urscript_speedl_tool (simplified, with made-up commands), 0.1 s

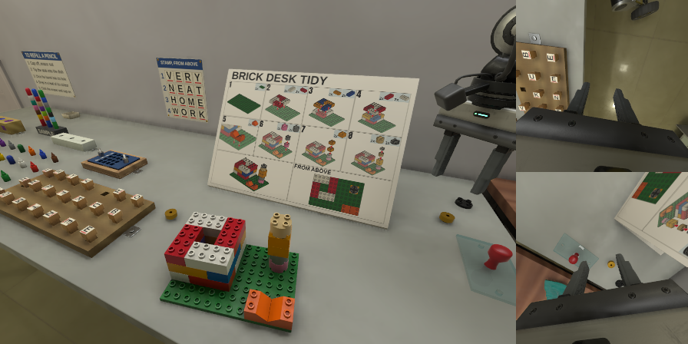R 331 200 331, 0 100 0, -43 0 90, 50. L -379 213 210, 0 100 0, -50 0 -87, 44. Base. Head 0 30. Camera 335, 0 50 87, 100 0 0

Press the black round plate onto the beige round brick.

right: speedl(in_tool([-0.265, 0.058, 0.104, -0.02, 0.08, 0.74]), a=5)
right: rq_move(139)
left: speedl(in_tool([0.000, 0.000, 0.000, 0.00, 0.00, 0.00]), a=5)
left: rq_move(153)
set_base([0.000, 0.000, 0.00])
set_head([0.00, 0.00])
